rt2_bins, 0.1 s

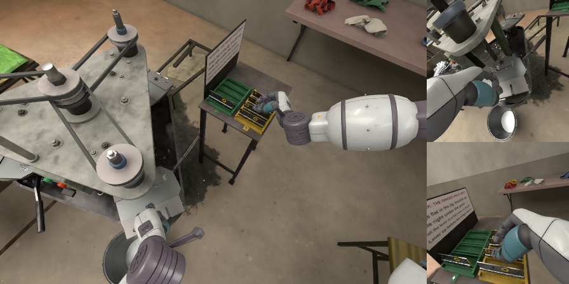R 576 -730 830, 68 -11 -73, -8 -99 7, 14, tips 21 41 154, 30 75 155, 6 75 154. L 630 -135 781, -13 4 -99, -95 29 13, 0, tips 45 -96 117, 40 -137 149, 7 -50 80. Base. Camera 512 -158 1461, 18 -44 -88, -85 -52 8

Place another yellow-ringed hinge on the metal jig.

0 117 115 127 129 128 130 226 128 128 128 128 128 128 128 128 128 128 128 128 128 128 128 255 128 128 128 128 128 128 128 128 128 128 128 128
